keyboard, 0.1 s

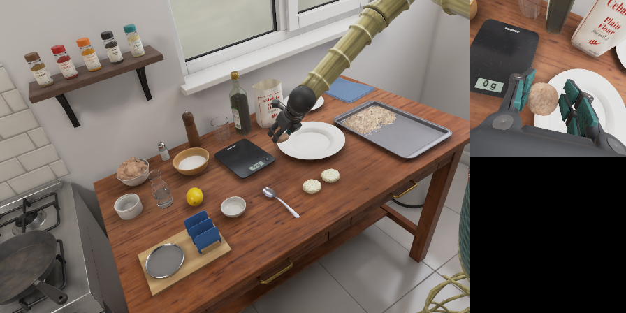R 69 668 1009, -31 81 49, 85 0 53, 55. Base. Camera 1632, -10 60 80, 99 16 0

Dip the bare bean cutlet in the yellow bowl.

> a26 s2 q1 l1 x1
